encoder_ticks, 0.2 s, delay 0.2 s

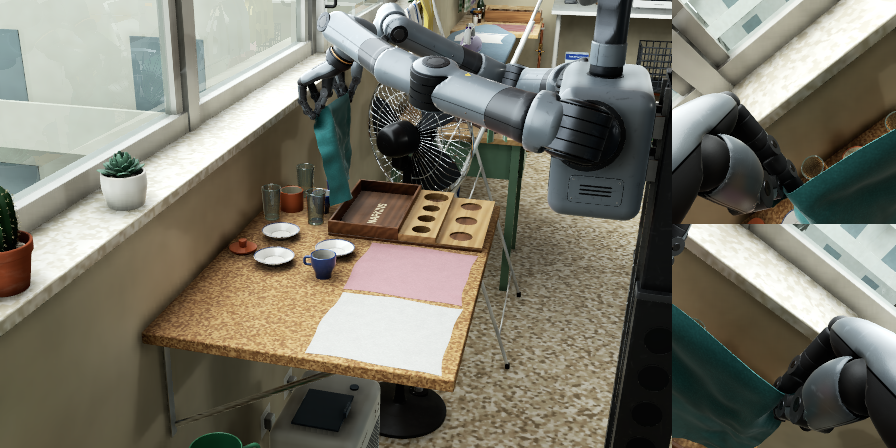R joints 45 64 -19 96 64 -82 26, 659 -344 287, -1 7 -100, 100 5 -1, 0, tips 13 46 123, 24 49 125, 6 55 125, -13 48 121. L joints 101 5 -60 29 -119 70 -136, 687 -183 291, 1 -7 -100, -100 6 -1, 0, tips 7 -48 120, 23 -38 120, 6 -58 128, -13 -47 121. Torso joints 736. Base. Camera 91 1618 794, 27 -88 -39, -96 -29 0
2561,2771,1835,3137,2779,1120,2343,0,13,46,123,24,49,125,6,55,125,-13,48,121,3202,2099,1366,2375,699,2850,502,0,7,-48,120,23,-38,120,6,-58,128,-13,-47,121,736,0,0,2048

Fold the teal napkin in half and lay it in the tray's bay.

2562,2771,1835,3137,2779,1120,2343,0,22,78,106,22,30,115,6,41,119,-13,48,121,3202,2099,1366,2374,700,2850,502,0,21,-75,106,22,-29,115,6,-39,119,-12,-48,121,736,0,0,2048
